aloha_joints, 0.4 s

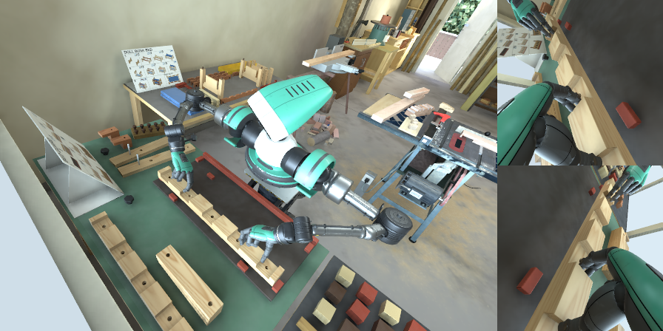R joints 94 90 -76 133 111 -55 -60, 420 -206 88, 36 0 -93, -1 100 0, 76, tips 16 1 125, 24 92 126, 6 92 125, -10 42 56, -22 41 51. L joints 70 92 -52 133 113 -55 -61, 417 212 90, 36 0 -93, 1 100 0, 76, tips 16 -1 125, 23 -92 126, 6 -92 125, -10 -42 56, -22 -42 51. Torso joints 162. Base. Camera 834 403 849, -63 -43 -65, -67 73 16
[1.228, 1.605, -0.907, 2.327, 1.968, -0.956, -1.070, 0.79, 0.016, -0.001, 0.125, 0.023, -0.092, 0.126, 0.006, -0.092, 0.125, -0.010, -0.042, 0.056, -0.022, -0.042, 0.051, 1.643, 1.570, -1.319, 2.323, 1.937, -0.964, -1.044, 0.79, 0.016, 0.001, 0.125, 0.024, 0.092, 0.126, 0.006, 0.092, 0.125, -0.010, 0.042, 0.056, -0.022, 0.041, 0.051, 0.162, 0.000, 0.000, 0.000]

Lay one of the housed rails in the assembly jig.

[1.225, 1.609, -0.908, 2.330, 1.974, -0.949, -1.073, 0.63, 0.018, -0.045, 0.119, 0.023, -0.073, 0.126, 0.006, -0.071, 0.122, -0.010, -0.042, 0.056, -0.021, -0.041, 0.051, 1.639, 1.574, -1.320, 2.330, 1.933, -0.964, -1.040, 0.63, 0.018, 0.045, 0.119, 0.023, 0.071, 0.126, 0.006, 0.071, 0.122, -0.010, 0.041, 0.057, -0.021, 0.040, 0.052, 0.162, 0.000, 0.000, 0.000]
